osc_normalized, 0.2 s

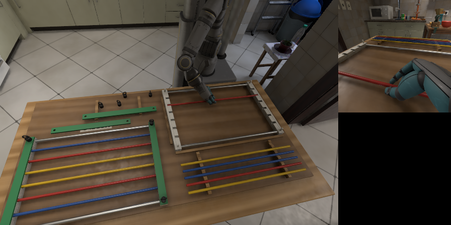R 393 -81 28, 3 70 -71, 100 -7 -4, 3, tips 12 28 105, 13 50 105, 5 36 60. Base. Camera 829 -414 612, -55 16 -82, 19 98 6

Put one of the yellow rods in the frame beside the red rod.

[0.046, -0.002, 0.145, -0.009, -0.023, -0.001, 0.85, 0.000, 0.000, 0.000, 0.000, 0.000, 0.000, 0.001, 0.004, 0.012, 0.000, 0.000, 0.000]
